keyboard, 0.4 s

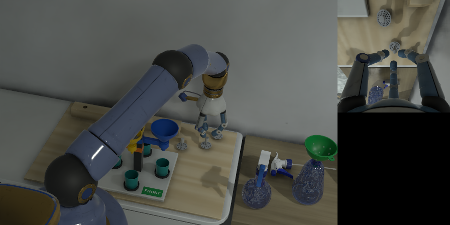R 179 1059 1256, 0 100 -1, 68 1 73, 24, tips 0 -20 146, 17 10 147, -17 10 147. Base. Camera 1140, 3 62 78, 100 -5 0

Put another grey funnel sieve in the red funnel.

> d1 f2
